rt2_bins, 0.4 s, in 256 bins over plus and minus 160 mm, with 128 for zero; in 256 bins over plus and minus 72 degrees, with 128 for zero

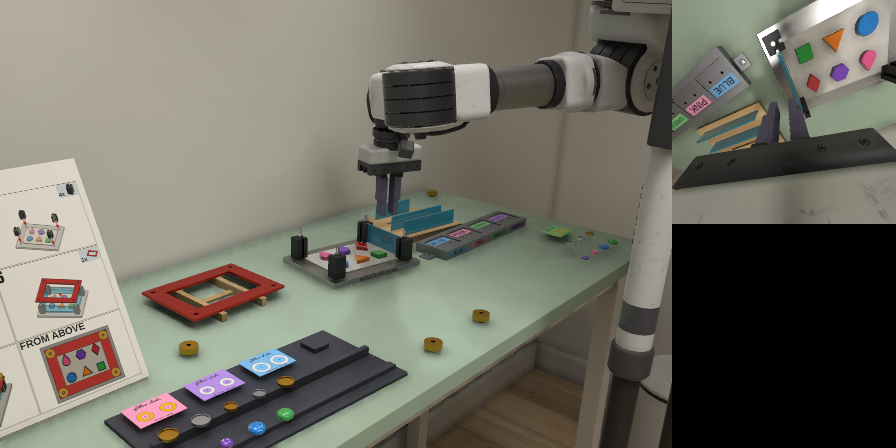R 629 69 88, 1 0 -100, 35 94 0, 14. Base. Camera -189 1127 499, 63 -71 -32, -74 -67 3

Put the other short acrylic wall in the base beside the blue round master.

0 158 82 132 128 128 78 209 128 128 128
